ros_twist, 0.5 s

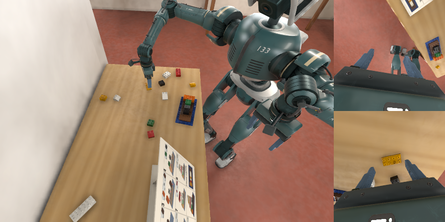R 426 -367 57, 0 1 -100, -28 -96 -1, 84. L 357 298 304, 1 -1 -100, -1 -100 1, 82. Base. Camera 782 373 815, -34 -51 -79, -84 54 2

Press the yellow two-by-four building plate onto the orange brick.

right_twist: {linear: {x: 0.002, y: -0.009, z: -0.015}, angular: {x: 0.00, y: 0.00, z: -0.04}}
right_gripper: {position: 0.084}
left_twist: {linear: {x: 0.000, y: 0.000, z: 0.000}, angular: {x: 0.00, y: 0.00, z: 0.00}}
left_gripper: {position: 0.082}
cmd_vel: {linear: {x: 0.000, y: 0.000}, angular: {z: 0.000}}
